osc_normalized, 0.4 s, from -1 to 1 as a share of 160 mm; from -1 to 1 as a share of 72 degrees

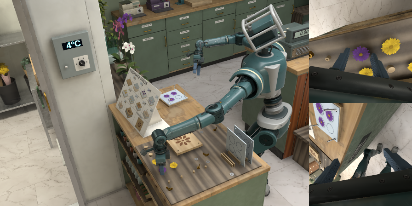R 526 -93 970, -16 55 -82, 19 -80 -57, 110. L 259 779 891, 0 -1 -100, 54 -84 1, 52. Base. Camera -448 1700 2034, 52 -67 -54, -82 -57 -9

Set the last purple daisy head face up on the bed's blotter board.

[0.000, 0.000, 0.000, 0.000, 0.000, 0.000, -1.00, -0.001, 0.002, -0.002, 0.000, 0.000, 0.000, 0.11, 0.000, 0.000, 0.000]
